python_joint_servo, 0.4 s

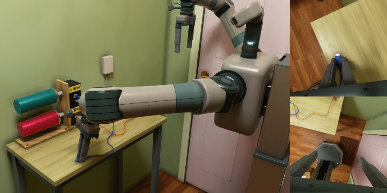R joints 131 37 -89 115 -49 98 -98, 416 -147 402, 0 0 -100, 0 -100 0, 128. L joints 104 64 -122 112 75 -76 118, 547 470 15, 9 23 -97, 93 -37 0, 17. Torso joints 677. Base. Camera -208 1155 712, 50 -77 -38, -83 -56 4
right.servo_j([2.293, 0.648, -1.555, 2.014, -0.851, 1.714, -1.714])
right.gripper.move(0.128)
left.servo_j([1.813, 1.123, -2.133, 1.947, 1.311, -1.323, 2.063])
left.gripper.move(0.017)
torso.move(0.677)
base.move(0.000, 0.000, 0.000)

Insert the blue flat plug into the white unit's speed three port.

right.servo_j([2.295, 0.648, -1.554, 2.015, -0.850, 1.715, -1.714])
left.servo_j([1.909, 1.126, -2.119, 1.992, 1.377, -1.395, 2.024])
left.gripper.move(0.000)
